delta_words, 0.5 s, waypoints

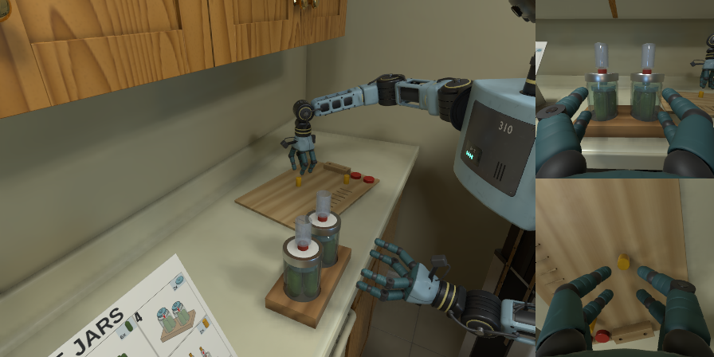R 114 540 1129, 0 100 0, -49 0 87, 33, tips 19 -25 131, 19 24 131, -19 24 131, -19 -25 131. L 215 507 561, -86 -17 48, 49 0 87, 96, tips 19 57 131, 19 -56 131, -19 -56 131, -19 56 131. Base. Camera 622, -1 46 89, 100 3 0

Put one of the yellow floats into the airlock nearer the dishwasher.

R right 3 down 33 near 3 open 1t500500500i500500500m500500500r500500499 L right 0 close 1t500501500m500499500r500500500 B500500500
